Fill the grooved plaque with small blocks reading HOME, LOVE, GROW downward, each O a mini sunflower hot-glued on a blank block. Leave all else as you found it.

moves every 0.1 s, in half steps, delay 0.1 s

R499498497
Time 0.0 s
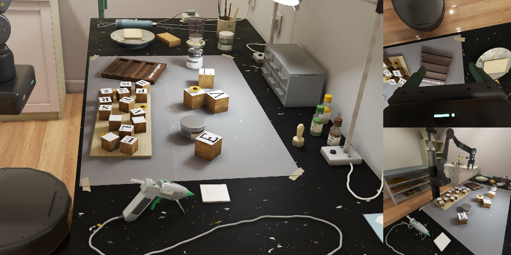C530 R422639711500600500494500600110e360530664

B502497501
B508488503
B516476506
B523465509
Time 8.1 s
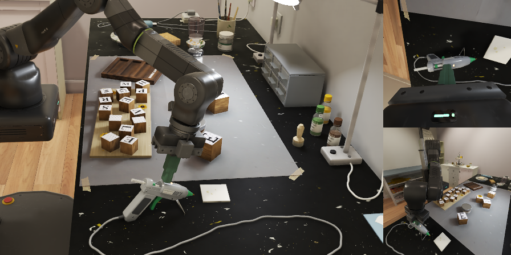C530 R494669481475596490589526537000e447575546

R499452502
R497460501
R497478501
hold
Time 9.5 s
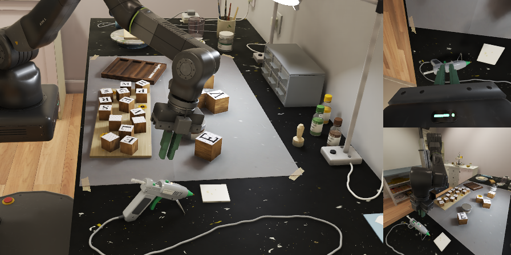C530 R492658492477597492592524531021e443563554

R477498626502526495500
R476498627502524495500
R475498625501524494500
R475498625501524494500
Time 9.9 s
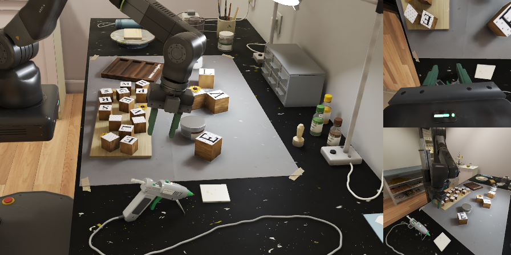C530 R487658519480598497597520514046e436551567

R477498626502524495500
R477498626502524495500
R475498625501524494500
R475498625501524494500
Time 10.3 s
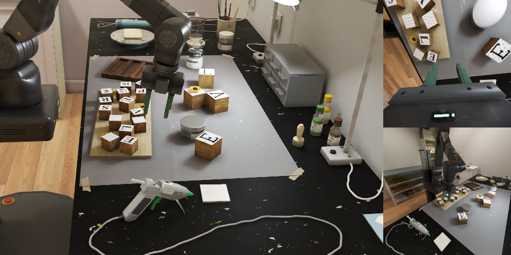C530 R483658546484599500599516496046e429542581

R477498626501524494500
R478498624500524496500
R478498624500526496500
R476500623501524494500
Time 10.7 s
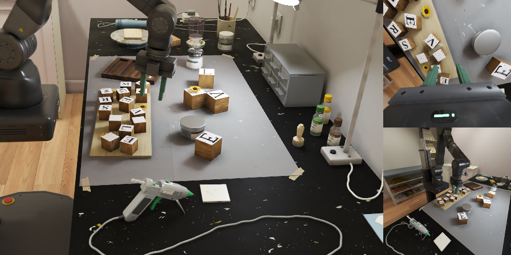C530 R478658574489599502597511478046e420536593

R476500623499524493500
R476504623498524495500
R478518624500524496500
R478534624501524494500
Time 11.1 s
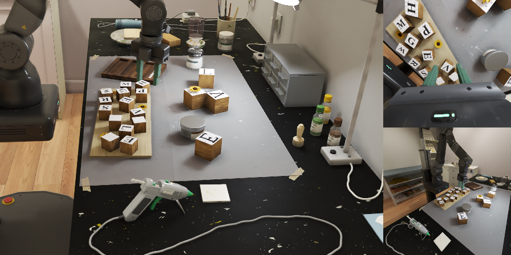C530 R473659601493600502592507461046e413533604

R478548624498524495500
R479552622498524495500
R481544612498522495500
R484530596500520496500
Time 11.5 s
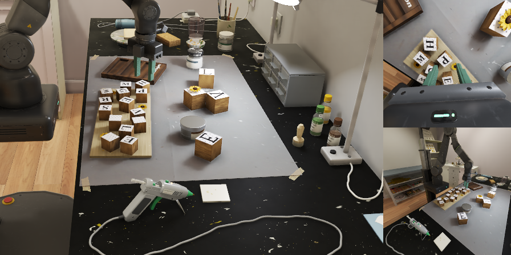C530 R468668627498600501583502444046e414536618

R490514563499512497500
R495504531501506498500
R500500511
hold
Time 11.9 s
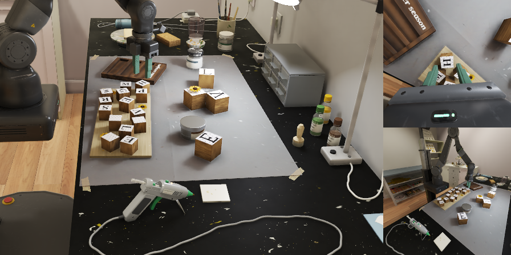C530 R466672642500600500577500436046e415538626

R500500500500500500500
hold
R498498499
hold
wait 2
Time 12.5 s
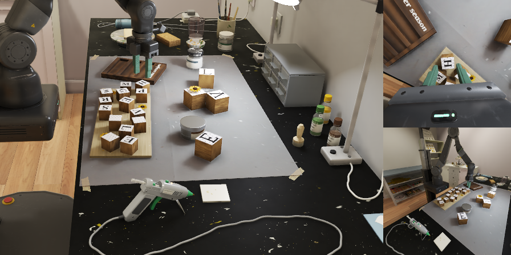C530 R466672643500600500577500436046e415538627

hold
hold
R500500496
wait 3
R500512496
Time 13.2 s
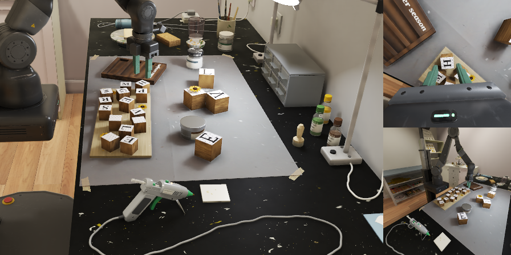C530 R466673642500600500577500436046e415538626

R499526493
R499538493
R499544497
R498538499
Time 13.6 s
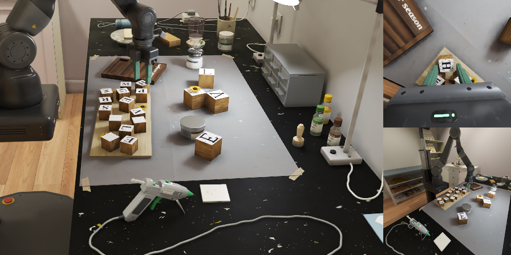C530 R466679641500600500577500436046e418541628

R498526499
R497512497
hold
hold
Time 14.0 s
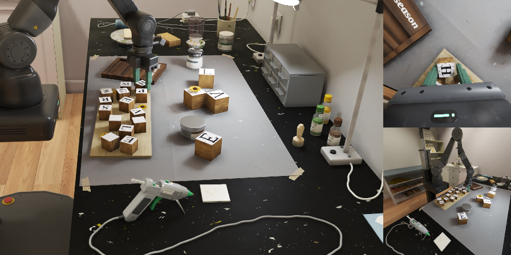C530 R466684641500600500577500436046e423544631

R500498500500500500486
hold
R498500499
hold
hold
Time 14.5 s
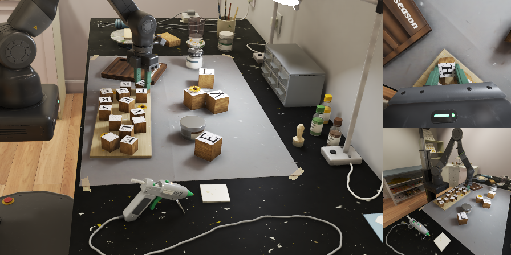C530 R466684641500600500577500436037e423544631

hold
hold
R498500499500500500490
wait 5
R498486499
R498470499
R499452497
